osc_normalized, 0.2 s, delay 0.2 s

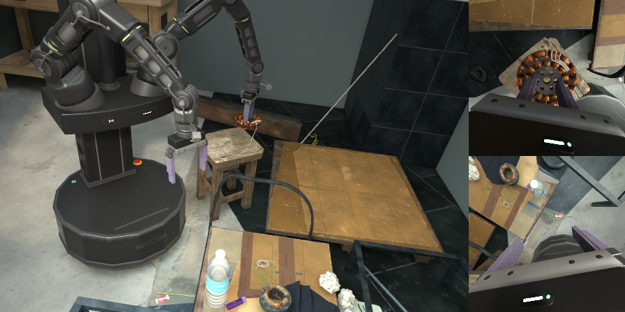R 494 44 524, 5 2 -100, 5 -100 -2, 110. L 160 595 440, 0 0 -100, 48 -87 0, 42. Camera 1296 -472 1212, -63 56 -54, 62 78 9

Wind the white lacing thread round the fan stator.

[-0.058, -0.144, -0.136, 0.039, -0.093, 0.086, -1.00, 0.276, -0.070, 0.093, 0.000, 0.000, 0.000, -0.02]
